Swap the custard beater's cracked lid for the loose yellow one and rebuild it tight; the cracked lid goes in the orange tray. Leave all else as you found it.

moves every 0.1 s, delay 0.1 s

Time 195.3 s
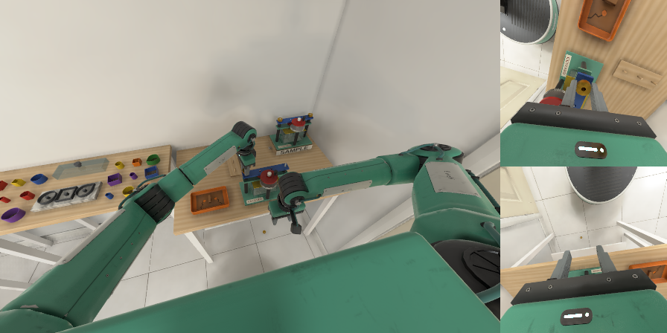C549 R528652313500600500403500474050e619582321 L493649369500600498458502591027e429605302

L499504498
hold
hold
L499500498500500500523
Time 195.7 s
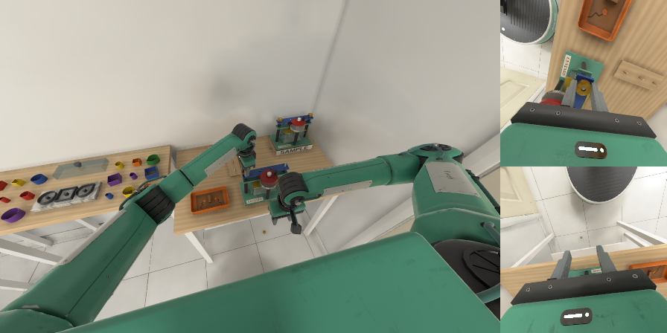C549 R528652313500600500403500474050e619582321 L493651369500600498458502591027e429606302

hold
hold
hold
L499497499
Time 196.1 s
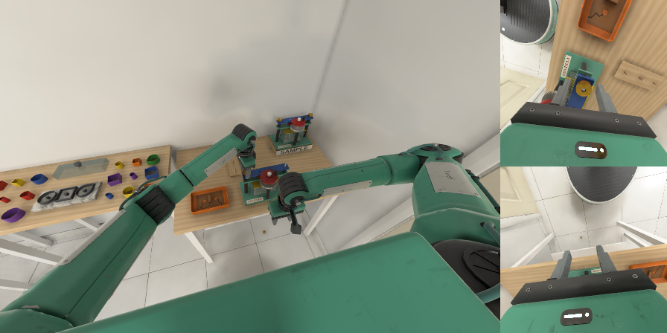C549 R528652313500600500403500474050e619583321 L493651369500600498458502591050e429606302

L500489499
L499481498
L495480492500501500500
L490485484500503500500
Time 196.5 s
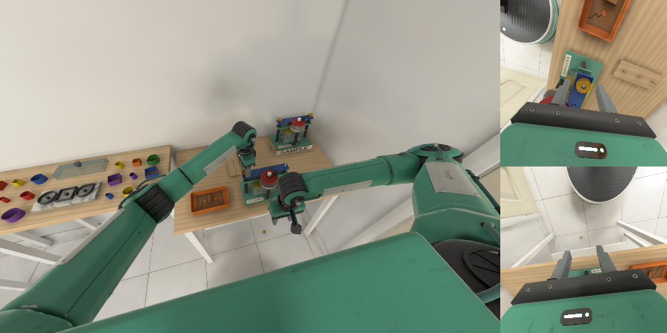C549 R528652313500600500403500474050e619582321 L493647369500600498458502591050e429604303

L482491472500506500500
L476496461500508499500
L471500454499510500500
L470502452499511500500
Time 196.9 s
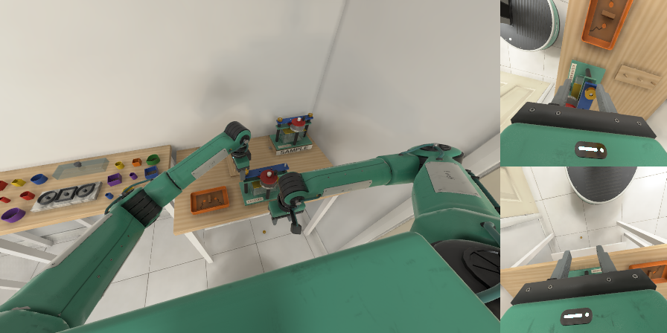C549 R528653313500600500403500474050e619582321 L486643359501600499465501594050e417608299

L470502451499511500500
L470503450499510500500
L470503451499510500500e463513471
L469503451499511500500
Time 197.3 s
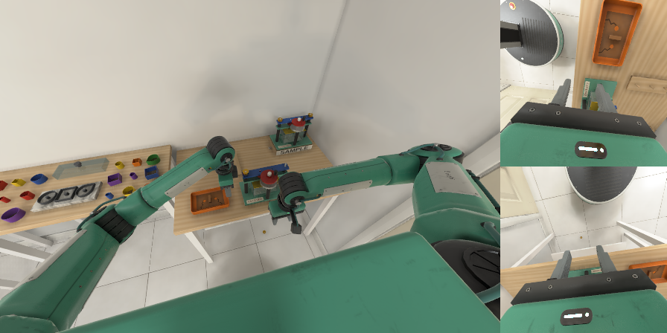C549 R528652313500600500403500474050e620582321 L476644342500600499478501598050e400614288

L469502451499511500500e458499472
L470503451499510500500e455489474
L469503452499510500500e457490471
L470502452499511499500
